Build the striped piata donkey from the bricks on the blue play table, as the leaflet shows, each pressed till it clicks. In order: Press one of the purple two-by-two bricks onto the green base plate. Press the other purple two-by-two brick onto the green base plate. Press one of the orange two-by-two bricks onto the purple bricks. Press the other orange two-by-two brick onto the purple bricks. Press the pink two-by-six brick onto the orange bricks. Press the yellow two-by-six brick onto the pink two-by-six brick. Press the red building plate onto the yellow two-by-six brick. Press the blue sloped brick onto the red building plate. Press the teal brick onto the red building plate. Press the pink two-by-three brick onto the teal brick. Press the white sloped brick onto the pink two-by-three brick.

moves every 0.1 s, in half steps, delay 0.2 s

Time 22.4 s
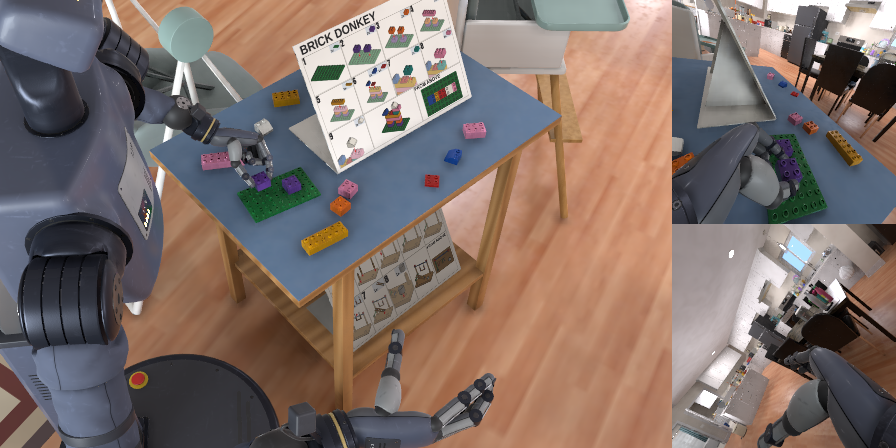C550 R529694359552493585586504449096t515488623i521606624m504606625r487607622l472604602e425753335 L458790523538566435414500450016t515476624i515437626m507455562r490458556l478458551e352719526

L501510498500502500500e504512491
L500502500
hold
hold
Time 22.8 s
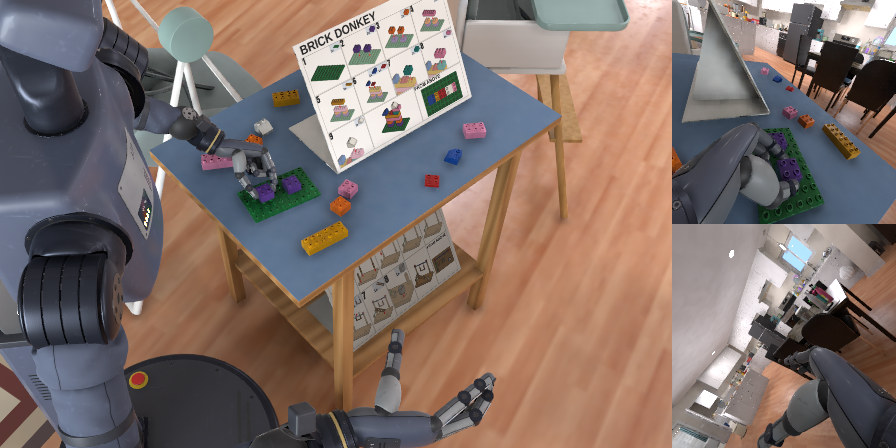C550 R529694359552493585586504449096t515488623i521606624m504606625r487607622l472604602e425753335 L459795521537565434413500451016t515476624i515437626m507455562r490458556l478458551e354724525

L500502500
L500504500498498500500
L500506500497498503500
L500506500
L502508501500500500500
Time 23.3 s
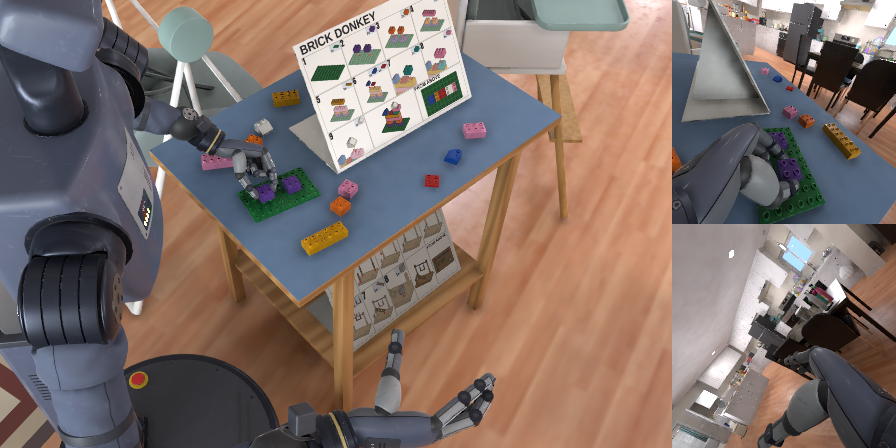C550 R529694359552493585586504449096t515488623i521606624m504606625r487607622l472604602e425753335 L459795521537565434413500451016t515476624i515437626m507455562r490458556l478458551e354724525

L500510500
L500512500
L500516500
L500522500
